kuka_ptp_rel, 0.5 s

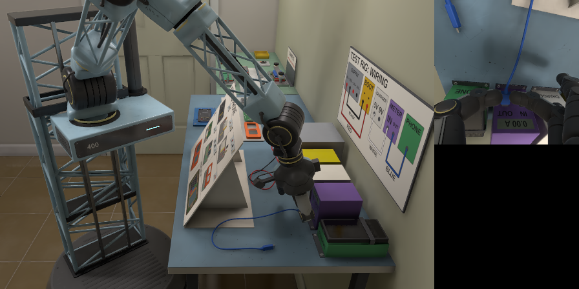R joints 3 41 32 105 -13 29 -119, 696 304 56, 8 29 -95, -86 50 8, 10, tips 0 -19 157, 30 96 176, 0 14 159, -30 98 175. Torso joints 492. Base. Camera 1170 -339 683, -70 53 -49, 60 80 1

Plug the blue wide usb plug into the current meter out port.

PTP_REL {A1 -3.70, A2 -0.38, A3 -3.14, A4 -0.56, A5 -2.22, A6 0.33, A7 2.40}
GRIP(0.0)
